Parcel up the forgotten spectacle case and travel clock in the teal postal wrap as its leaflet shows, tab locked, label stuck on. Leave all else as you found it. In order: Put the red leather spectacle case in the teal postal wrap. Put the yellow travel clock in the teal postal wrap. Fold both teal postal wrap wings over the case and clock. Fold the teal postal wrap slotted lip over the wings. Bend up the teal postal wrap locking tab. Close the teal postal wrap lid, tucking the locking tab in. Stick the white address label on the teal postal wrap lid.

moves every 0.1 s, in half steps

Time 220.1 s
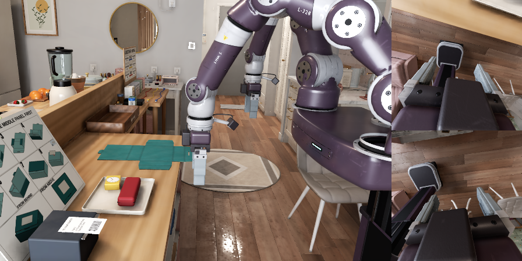C517 R560582570500600500496500600094e575468532 L507597448501600499497501600094e542484426

R503498497 L501498499
R503492497 L501492499
R501480499e499484501 L503482497e500484500
R501470499e499472504 L503472497e499472501
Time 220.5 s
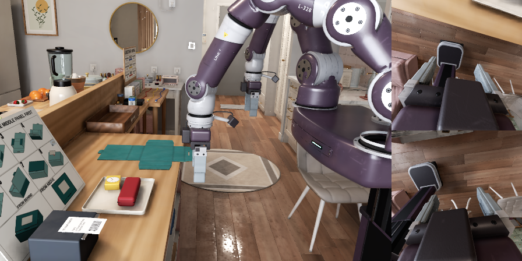C517 R560579570500600500496500600094e575466532 L507594448501600499497501600094e542482426

R503474497e499474504 L501472499e499474501
R503486497 Le499488501
hold
L503498497
hold
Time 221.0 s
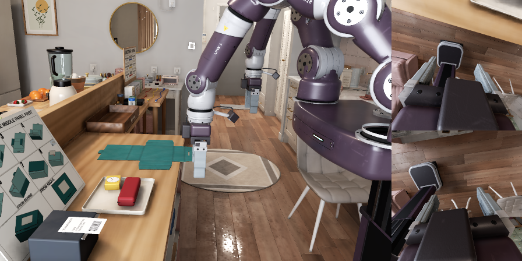C517 R560577570500600500496500600094e575462533 L507592448501600499497501600094e542479426

hold
hold
B502497500
B505490499
B509482499
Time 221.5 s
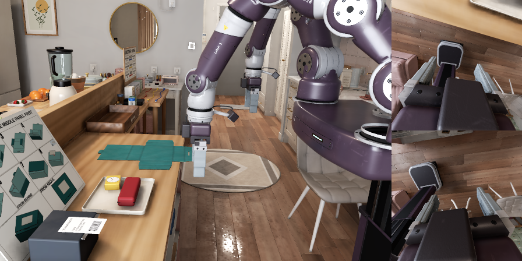C517 R560576571500600501496499600094e574462534 L506592449500600500497500600094e541479428

B512474499
B516467498
B519461498
B522455498
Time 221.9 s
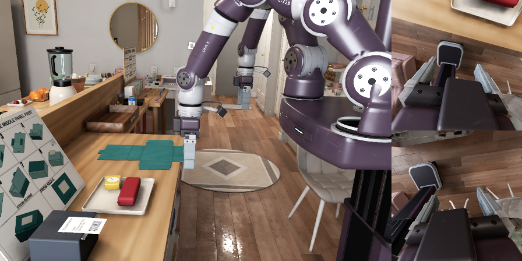C517 R553577586500600500497500600094e568462548 L499592464501600499497501600094e534479442

B525450497
B527445497
B528441497
B530439497
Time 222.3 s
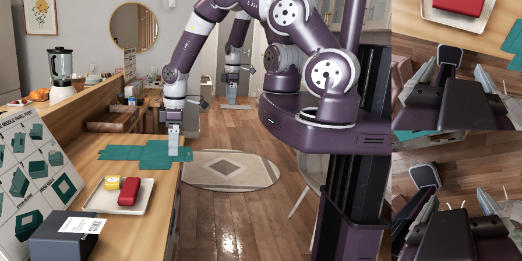C517 R542577609500600500498500600094e556462572 L487592488501600500498500600094e522479466

B531438497
B531437497
L501498496 B530437497
B529440497
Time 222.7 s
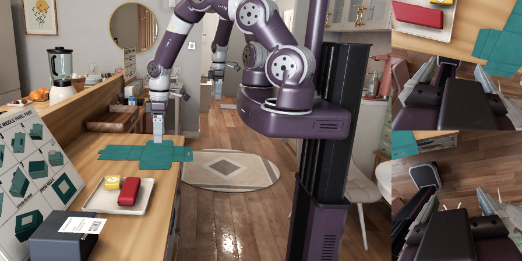C517 R529577637500600500499500600094e544462599 L473592517501600499499501600094e508479493

B528442497
B526446497
B524450497
B522455497
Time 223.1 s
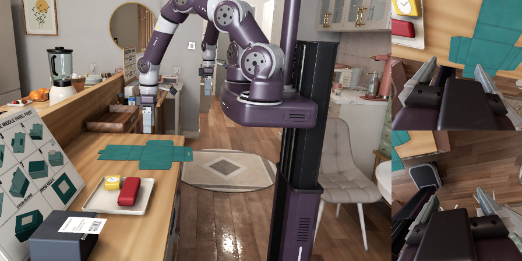C517 R519577662500600500499500600094e533462623 L461592542501600499500501600094e496478518

B519462498
B516468499
B513475499
B509483499
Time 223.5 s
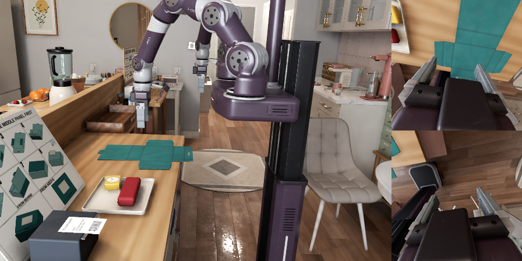C517 R512577676500600500500500600094e526462637 L454592557501600499501501600094e489478532

B504491499
hold
hold
hold
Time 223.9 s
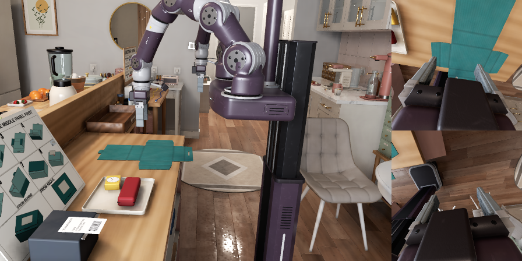C517 R512577678500600500500500600094e525462640 L453592558501600499501501600094e488478535

hold
hold
hold
hold
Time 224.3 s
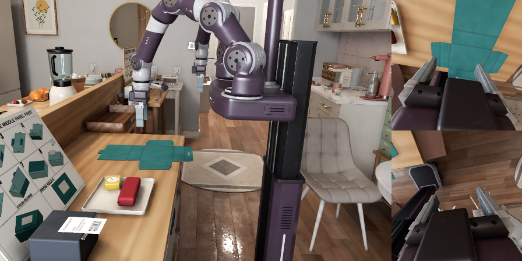C517 R511577679500600500500500600094e525462640 L453592559501600499501501600094e488479535

hold
R485506481500500500466 L505502474500512500478
R463516463 L502508450500526500500
R444524449500498500500 L500516426500538500500
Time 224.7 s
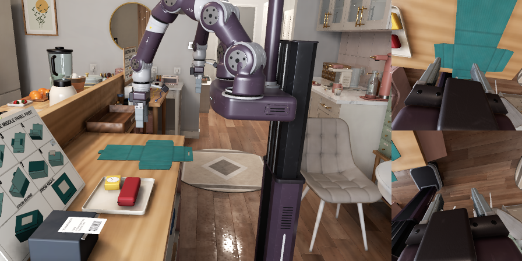C517 R507579675500600500500500600060e522463639 L453593554501600499510501599072e487478532

R431530436 L500520408500548500500
R426534432 L503520399500554500500
R428534431501498501500 L504520401499554501500
R428534431 L506520399499554501500
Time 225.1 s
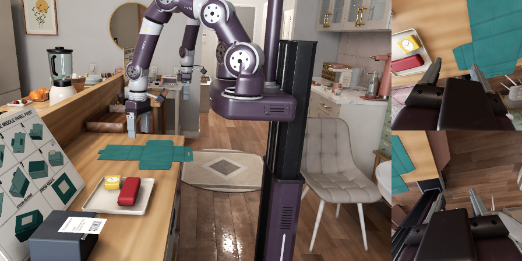C517 R491586661501600501499499600060e510466636 L453597534500600500547500588072e483478522

R429534432499498501500 L506520399499554501500
R426534432 L503520399499554501500
R426534432499498501500 L503520399499554501500
R431532436 L501520398497554500500
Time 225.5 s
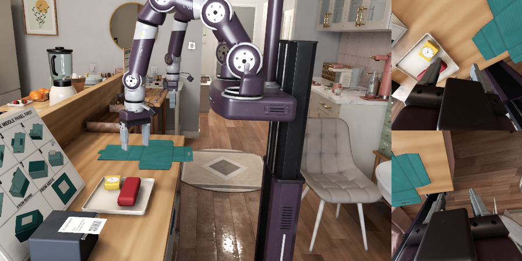C517 R475594647501600501498499600060e496472630 L454602512500600501579500562072e479479508

R437528442499498504500 L504520398497554500500
R454520455499498504500 L504520398499554501500
R473512473 L506520399499552501500
R488504486 L505518406497548500500
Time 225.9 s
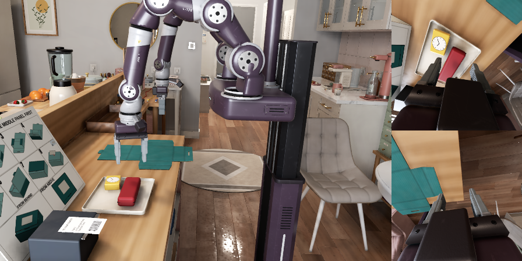C517 R464599637500600500497500600060e488477624 L454607491500600501597500526072e477483492

L504516419497544500500
L502510442499530501500
L501506466499518501500
R501500501 L501502484
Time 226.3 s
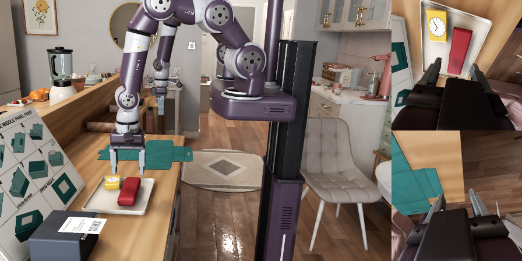C517 R464599636500600500497500600060e487477624 L455610478500600501600500502072e476486483

hold
hold
hold
L503498500
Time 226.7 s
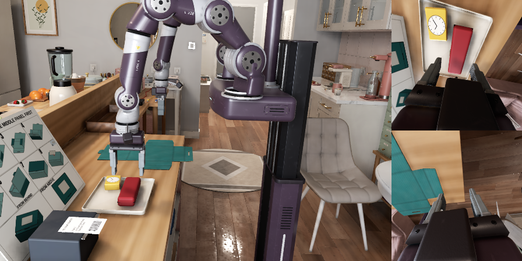C517 R464600637500600500497500600060e487477624 L454610477500600500600500501072e476486482

hold
R504496498
hold
hold
hold
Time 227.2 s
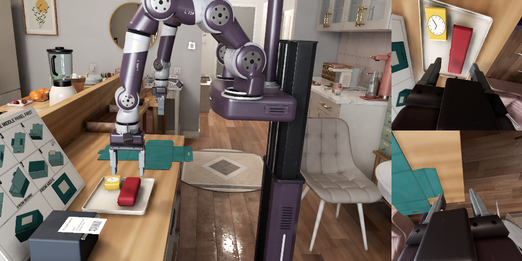C517 R464599637500600500497500600060e488477624 L454610477500600500600500501072e477486483

L504524504500500500493
L506550505
L507556504
L506550503
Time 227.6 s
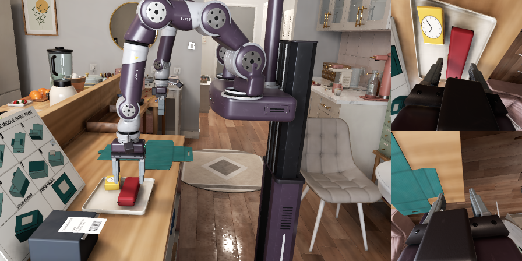C517 R464599637500600500497500600060e488477624 L455618478500600500600500501065e473493482

L504542501
L503536500
L503520500
hold
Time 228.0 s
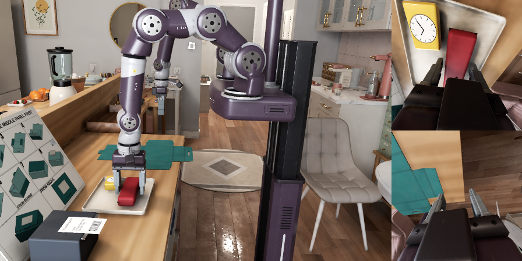C517 R464599637500600500497500600060e488477624 L455626479500600500600500501065e471500482

L501498499499502501500
L501498499499502501476
L503498500500500500500
hold
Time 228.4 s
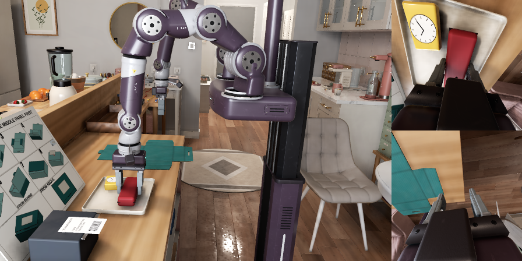C517 R464599637500600500497500600060e488477624 L455626478500600500600500501050e471500482

hold
hold
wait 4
L504498498
hold
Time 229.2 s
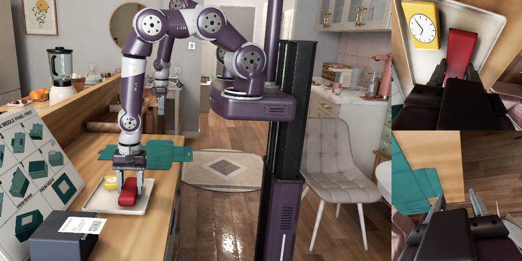C517 R464599637500600500497500600060e488477624 L456626478500600500600500501049e471500482

hold
hold
L502468504
L502438510
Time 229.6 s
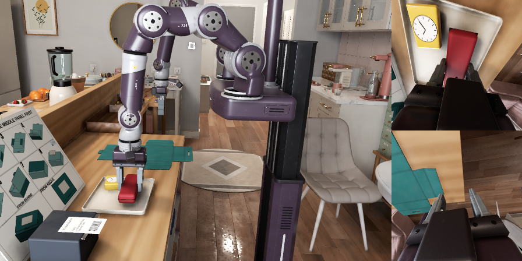C517 R464599636500600500497500600060e488477624 L456622479500600500600500501049e472498482

L505424524
L510426542500498500500
L516452569
L519480591501500499500
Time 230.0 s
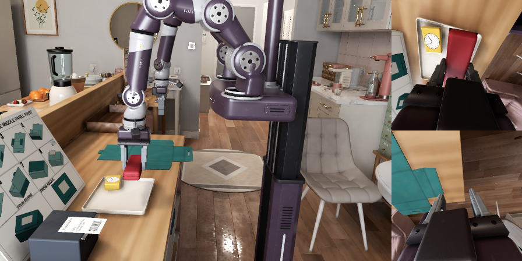C517 R464599637500600500497500600060e488477624 L458609490499600499600501502049e476485490

L520496603
L523500602
L524500604
L524498604
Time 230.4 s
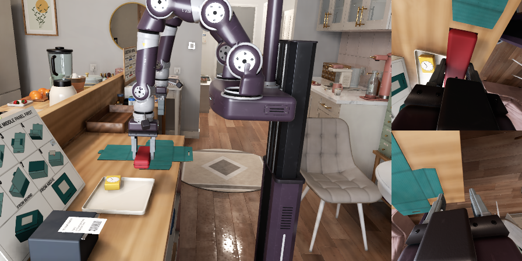C517 R464599637500600500497500600060e488477624 L462609512500600499600500502049e478484508

L524498604
L525500602
L525500602
L523500602
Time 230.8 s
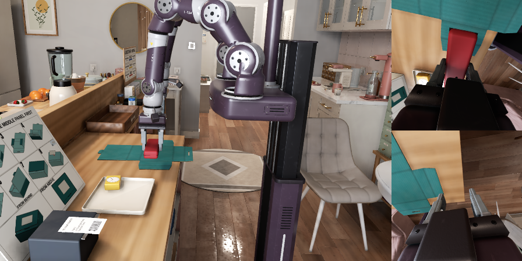C517 R464599637500600500497500600060e488477624 L467609534500600499600500502049e483484525

L523498602
L523498602
L524498601
L524500601
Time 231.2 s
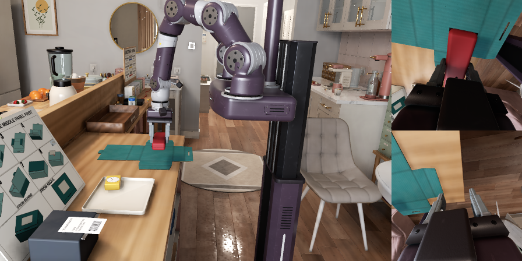C517 R464599637500600500497500600060e488477624 L471609556500600498600500502049e489486540

L524504601
L522510594
L519520574
L513526550
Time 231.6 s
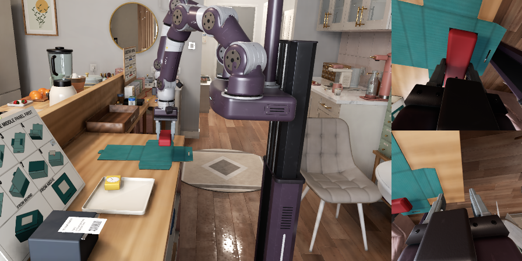C517 R464599637500600500497500600060e488477624 L475613574500600498600500502049e495491551

L507516525
L502504507503500500500
hold
hold
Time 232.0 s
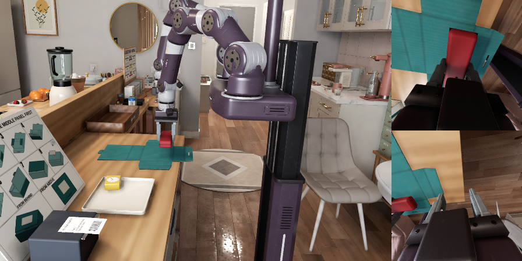C517 R464599637500600500497500600060e488477624 L476615576500600500600500502049e495494553

L504520496
L505542494501502501500
L504542493
L503532494
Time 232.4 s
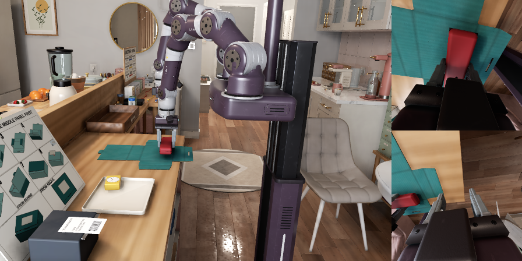C517 R464599637500600500497500600060e488477624 L476623576500600500600500501049e494500554

L504526496
L503520497500500500514
L501510499500500500509
hold
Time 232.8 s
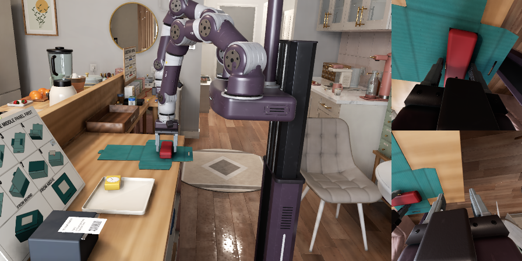C517 R464599637500600500497500600060e488477624 L476626575500600500600500501063e493504555

hold
hold
hold
hold
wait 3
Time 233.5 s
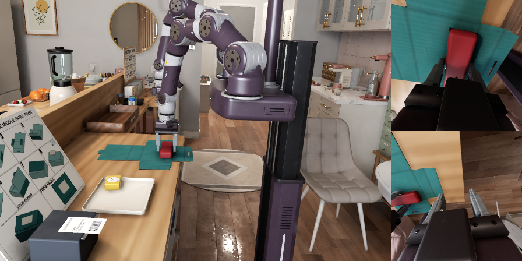C517 R464599637500600500497500600060e488477624 L476626575500600500600500501058e493504555

L501468496
L498440490500496500534
L486444462500480500500
L470462432500460500500
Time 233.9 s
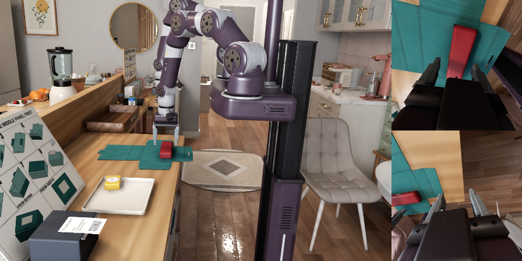C517 R464599637500600500497500600060e487477624 L475617572500600500600500507091e493496551

L460478411500450500500
L455488404500446500500
L455492401500444500500
L455492401500442500500
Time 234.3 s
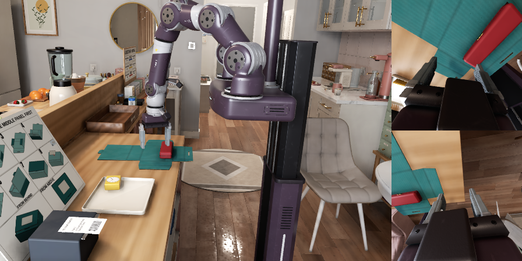C517 R464599637500600500497500600060e487477624 L465614553500600501589500545092e485491538

L456492403499444499500
L456492403497444500500
L456492400497444500500
L456492400499444501500
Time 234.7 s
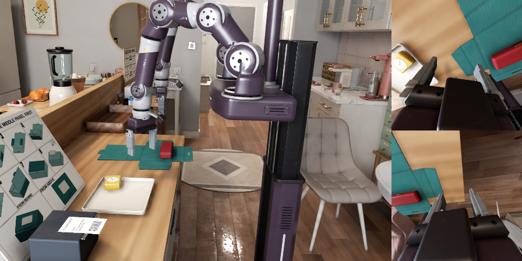C517 R464599637500600500497500600060e488477624 L455613532500600501563499578092e478489523

L455492401499442501500
L455490401500442500500
L453490400500444500500
L456492400497444500500
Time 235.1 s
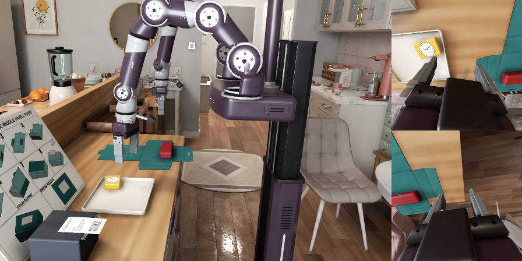C517 R464599637500600500497500600060e488477624 L445611512500600501525499597092e473489507

L461492410497448500500
L466492422499456501500
L478496444499470501500
L486496468499482501500
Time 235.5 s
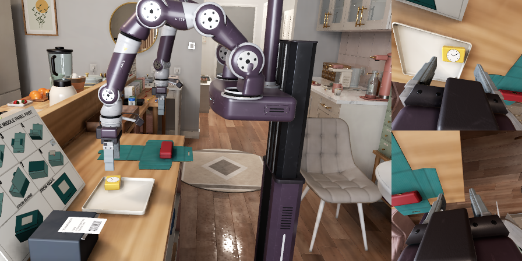C517 R464599637500600500497500600060e488477624 L438610496500600501493499600092e471491496

L494496486
hold
L504498498500498500500
L504500498
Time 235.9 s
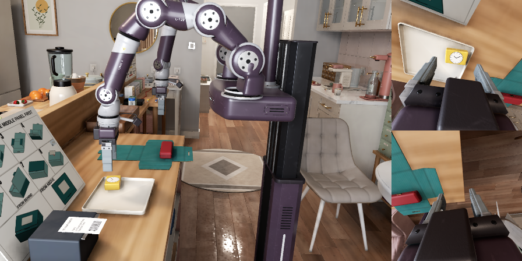C517 R464599637500600500497500600060e488477624 L437610494500600500490500599092e471491495

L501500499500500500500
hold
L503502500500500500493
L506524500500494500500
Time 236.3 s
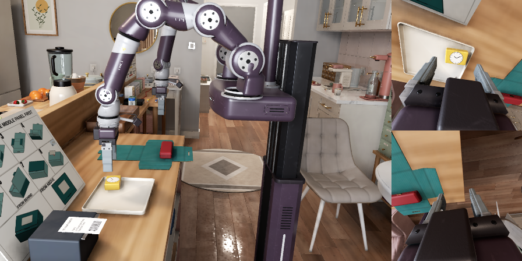C517 R464599637500600500497500600060e488477624 L437610494500600500490500599086e471491495

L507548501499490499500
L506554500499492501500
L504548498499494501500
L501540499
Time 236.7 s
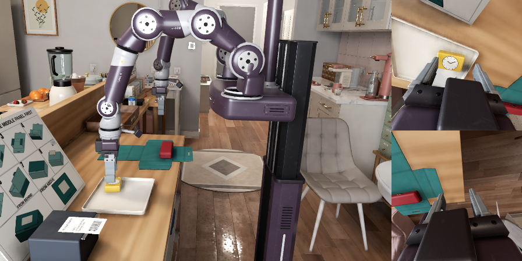C517 R464599637500600500497500600060e488477624 L438621494500600499484501599085e468500496

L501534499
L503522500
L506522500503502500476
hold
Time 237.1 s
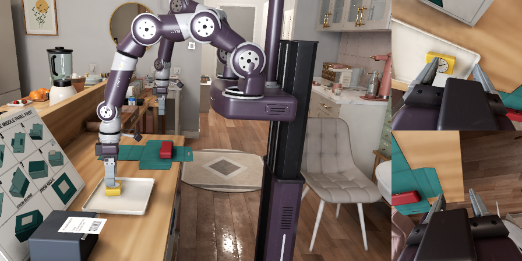C517 R465599637499600500497500600060e487477624 L437623494500600496484504599074e467503497

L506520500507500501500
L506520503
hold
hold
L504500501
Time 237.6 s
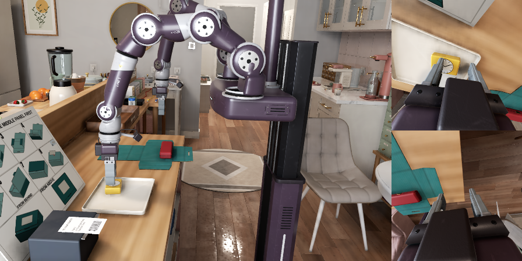C517 R464599637500600500497500600060e487477624 L437623494500600496484504599061e467503497

L504480498507500501527
L504468490
L510468477
L517480467
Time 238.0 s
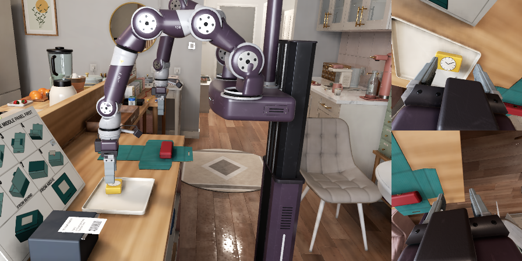C517 R464599637500600500497500600060e488477624 L438619492500600499484501599088e469498494

L517494467
L510500477
hold
hold
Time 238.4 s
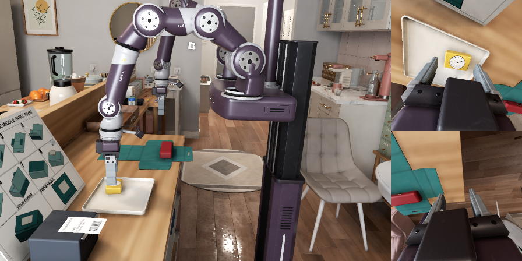C517 R464599637500600500497500600060e488477624 L440618487500600500484500599088e470497491

hold
L504516501
L506532503500502500500
L503536503
